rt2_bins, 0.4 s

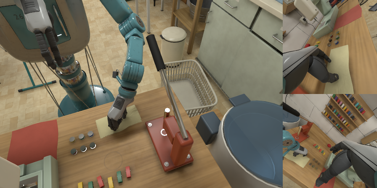R 457 88 344, 0 0 -100, 100 0 0, 96, tips 15 -12 123, 21 106 124, 4 106 125. L 543 201 16, 1 0 -100, -65 76 -1, 31, tips 14 -16 124, 15 -79 126, 6 -44 75. Camera 919 192 646, -60 17 -78, 33 94 -4

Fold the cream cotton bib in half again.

0 128 128 128 128 128 128 0 128 128 128 128 128 128 128 128 128 120 130 128 127 127 181 175 128 127 128 128 129 128 128 128 128
